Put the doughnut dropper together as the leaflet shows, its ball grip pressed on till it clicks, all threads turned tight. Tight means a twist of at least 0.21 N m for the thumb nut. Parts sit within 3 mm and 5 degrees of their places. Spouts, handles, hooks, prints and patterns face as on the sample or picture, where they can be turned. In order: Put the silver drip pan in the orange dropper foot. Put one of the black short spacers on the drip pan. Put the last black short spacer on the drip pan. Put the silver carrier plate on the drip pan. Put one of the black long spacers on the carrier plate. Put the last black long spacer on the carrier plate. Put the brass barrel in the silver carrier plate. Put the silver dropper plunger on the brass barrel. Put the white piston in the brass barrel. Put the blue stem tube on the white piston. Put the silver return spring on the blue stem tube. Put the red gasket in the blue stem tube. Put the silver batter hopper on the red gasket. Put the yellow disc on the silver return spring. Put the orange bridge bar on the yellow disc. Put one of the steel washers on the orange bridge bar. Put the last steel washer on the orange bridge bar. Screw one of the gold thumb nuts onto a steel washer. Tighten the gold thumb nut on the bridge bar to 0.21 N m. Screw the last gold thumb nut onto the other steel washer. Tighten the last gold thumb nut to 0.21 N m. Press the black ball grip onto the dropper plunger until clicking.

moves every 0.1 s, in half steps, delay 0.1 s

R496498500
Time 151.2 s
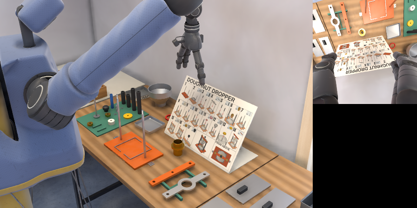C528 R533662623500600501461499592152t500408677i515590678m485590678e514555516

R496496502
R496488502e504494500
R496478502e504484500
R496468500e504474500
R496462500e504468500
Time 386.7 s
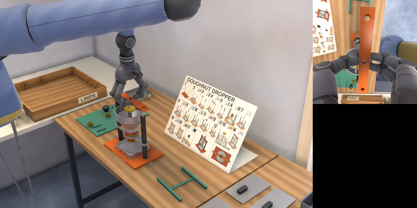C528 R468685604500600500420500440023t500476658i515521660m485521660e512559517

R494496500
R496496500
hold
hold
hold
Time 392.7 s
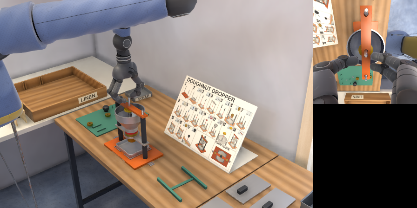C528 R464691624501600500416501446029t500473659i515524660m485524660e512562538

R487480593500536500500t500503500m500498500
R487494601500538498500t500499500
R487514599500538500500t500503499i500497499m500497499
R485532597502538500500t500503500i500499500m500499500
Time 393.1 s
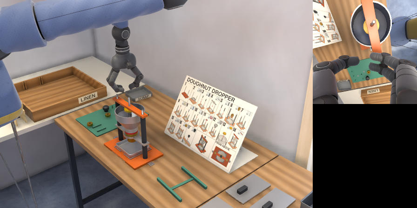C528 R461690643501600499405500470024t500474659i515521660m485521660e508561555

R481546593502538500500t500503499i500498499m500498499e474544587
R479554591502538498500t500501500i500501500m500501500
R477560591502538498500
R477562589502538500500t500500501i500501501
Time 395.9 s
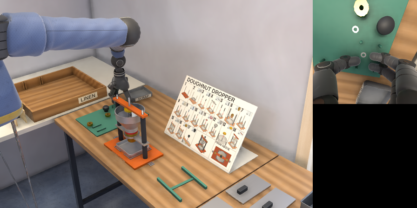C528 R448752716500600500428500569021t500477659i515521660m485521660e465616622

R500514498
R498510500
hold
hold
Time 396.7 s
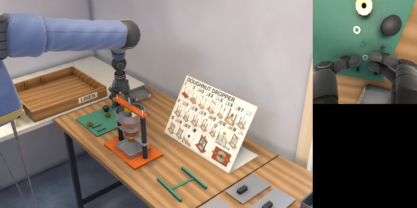C528 R449754715500600500428500569020t500478658i515521660m485521660e465618621

Rm500501501
hold
R496502498t500499501
hold
Rt500504501i500497501m500497501
Ri500496501m500496501
Rt500504500i500495500m500495500
Rt500504500i500495500m500495500
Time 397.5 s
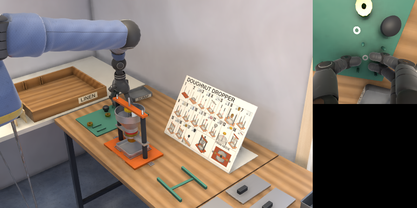C528 R448754715500600500428500569016t500481658i515519660m485519660e466618621

Ri500496500m500495500
hold
Rt500501499i500498499m500498499
Rt500509495i500492496m500493496
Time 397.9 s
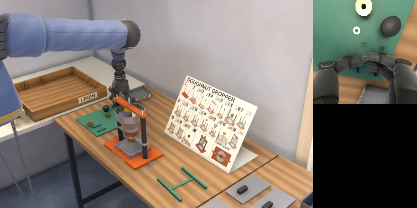C528 R448754715500600500428500569007t500484658i515514660m485513660e466618621

Rt500514491i500487493m500488493
Rt500511494i500490496m500490496
Rt500494505i500505504m500505504
hold
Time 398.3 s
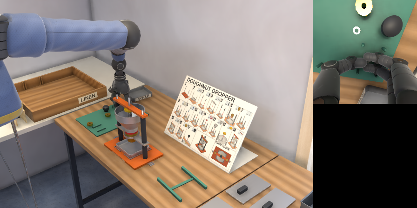C528 R448755715500600500428500569000t500494652i515505655m485505655e465618621

Rt500493505
Rt500496503i500505502m500505502
Rt500497503i500504502m500504502
R498498500t500497503
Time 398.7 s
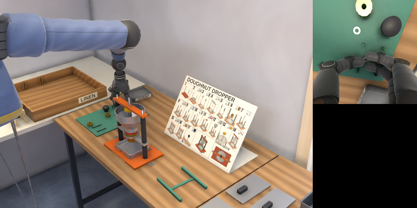C528 R448754715500600500428500569001t500488657i515511659m485511659e466618621

Rt500496503
hold
Rm500500499
Rt500499501i500500499m500499500
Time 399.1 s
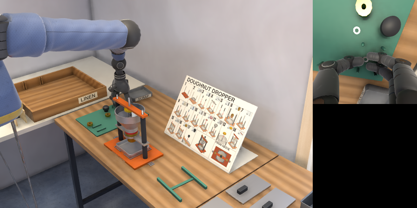C528 R448754715500600500428500569006t500485659i515514661m485514661e466618621

hold
Rm500499500
Ri500499500
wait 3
Rt500500501
hold
hold
Rt500491500i500508500m500508499
Rt500489501m500508500
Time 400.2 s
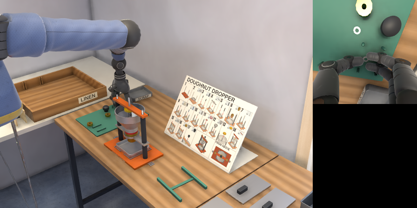C528 R448754715500600500428500569005t500485659i515513660m485513660e466618621

Rt500488500
hold
Rt500495500
hold
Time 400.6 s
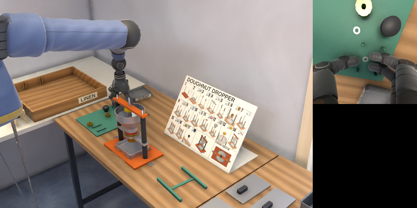C528 R448754715500600500428500569024t500474658i515520660m485520660e465618621

Rt500499501m500501500
Rt500501501
Rt500502501
Rt500503500i500499500m500499500
Rt500505499i500498499m500497499
R496496500t500506497i500496498m500495498
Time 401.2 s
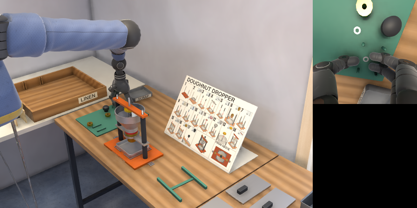C528 R449754715500600500428500569023t500475658i515520660m485521660e466618621

R496490500t500505498m500497499
R498478500t500500501i500502501m500502501
R498466498t500498502
R498466498
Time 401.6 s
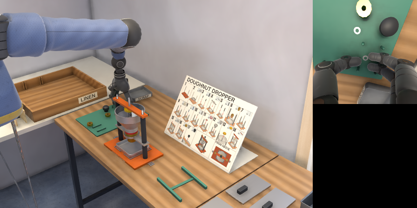C528 R448752715500600500428500569017t500479657i515519659m485519659e466617620

R498474498
R498484500
hold
hold
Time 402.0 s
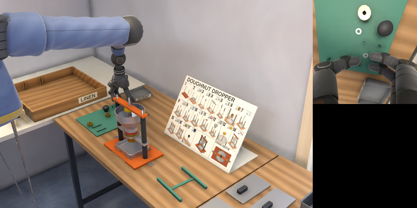C528 R448747715500600500428500569020t500478658i515521660m485520660e468614620

R496496500
hold
hold
hold
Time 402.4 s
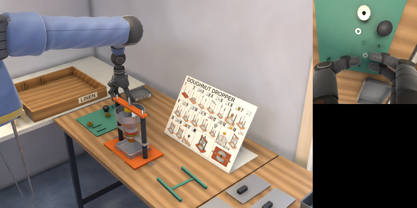C528 R448747715500600500428500569020t500478658i515521660m485520660e468614620

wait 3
R498504502
R500514504
R502526506
R502532506
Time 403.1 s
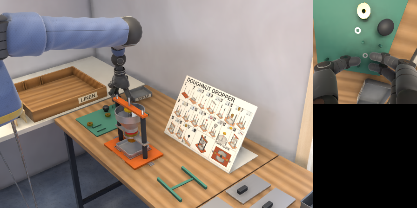C528 R449749716500600500428500569020t500478658i515521660m485520660e467615620

R500528504
R498518502
hold
R498502498
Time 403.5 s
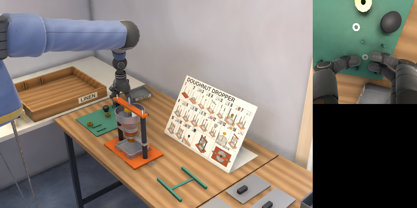C528 R449754717500600500428500569020t500478658i515520660m485520660e464619622

hold
Rm500501501
Rt500499501
Ri500501501
Rt500504501i500497501m500497501
Ri500496500m500496500
Rt500505500i500495500m500495500
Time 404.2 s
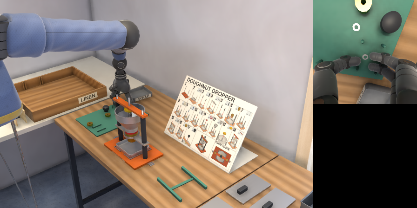C528 R449754716500600500428500569018t500479658i515520660m485519660e465619621

Rt500504500i500495500m500495500
R496502500i500495500m500496500
Rt500503501
Rt500501499i500498499m500498499
